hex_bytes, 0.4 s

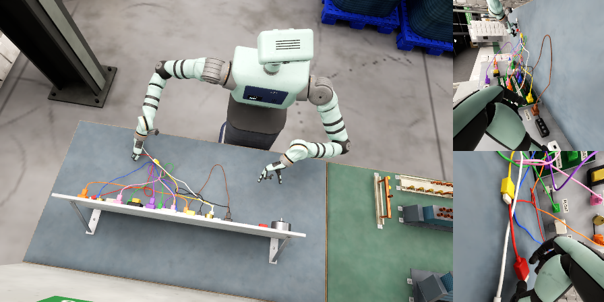R -413 1282 452, -50 86 -9, -2 -12 -99, 19, tips 14 17 90, 14 62 91, 5 37 62. L 270 1128 278, -4 71 -71, 100 0 -6, 61, tips 13 10 103, 13 -89 104, 5 -37 62. Base. Camera 1290, 6 93 35, 100 -6 0

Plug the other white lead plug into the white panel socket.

8BD7FA7DF800800800C288008008008008008008008008008008008008008008003FC800800800800800800800800800800800800
